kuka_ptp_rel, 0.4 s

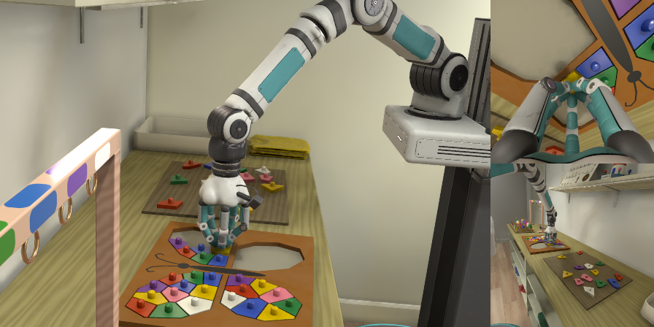R joints -36 56 79 1 45 46, 568 378 800, 0 1 -100, 98 -17 0, 8, tips 0 -12 145, 12 -4 147, 7 10 146, -7 9 146, -11 -4 146. Torso joints 677. Base. Camera 493 1521 1313, 3 -96 -28, -100 -5 7

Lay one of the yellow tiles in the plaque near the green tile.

PTP_REL {A1 -0.33, A2 0.74, A3 -0.49, A4 -0.70, A5 -0.09, A6 1.37}
GRIP(0.0)
SET_index({index_x -0.2, index_y 1.0, index_z -0.7})
SET_middle({middle_x 1.1, middle_y -0.5, middle_z 0.2})
SET_little({little_x 1.2, little_y 0.2, little_z -1.4})
